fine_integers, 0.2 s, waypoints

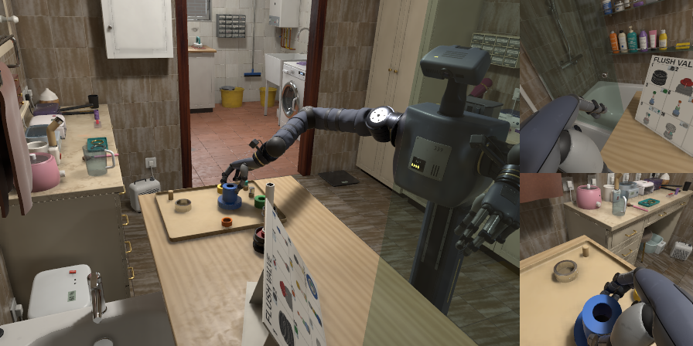R 552 -485 81, 53 12 -84, 23 -97 0, 49, tips 16 15 124, 24 79 125, 6 79 125, -10 40 60, -21 40 54. L 529 331 300, 40 -27 -87, -83 -50 -23, 96, tips 15 12 123, 24 -105 124, 7 -105 125, -10 -40 66, -21 -40 60. Base. Camera 1275 635 727, -55 -73 -40, -81 59 4
55209,-48532,8117,-29368,-3391,-8647,4853,1564,1550,12430,2410,7895,12533,563,7911,12531,-959,4016,5975,-2081,4047,5422,52922,33095,30021,25882,-15560,7798,9600,1483,1202,12306,2354,-10540,12441,666,-10537,12538,-975,-4016,6588,-2102,-3954,5951,0,0,0

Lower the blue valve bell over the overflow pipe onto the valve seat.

55287,-47925,12103,-28715,-5367,-8456,3374,1664,4650,11630,2262,6305,12243,533,6401,12174,-959,4116,5675,-2081,4047,5222,51986,29574,31812,25584,-15599,7782,9600,1493,1264,12325,2346,-10609,12463,678,-10615,12530,-979,-4009,6577,-2124,-3958,5927,-4,0,2
